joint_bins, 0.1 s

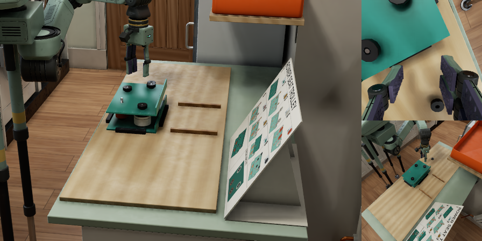R joints -89 111 62 129 56 96 78, 525 87 114, 0 -1 -100, -81 58 -1, 46. Torso joints 619. Base. Camera 617 -1782 796, 2 91 -42, 100 -2 2

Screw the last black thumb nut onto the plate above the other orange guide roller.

126 127 130 125 130 129 106 98 127 128 128 128
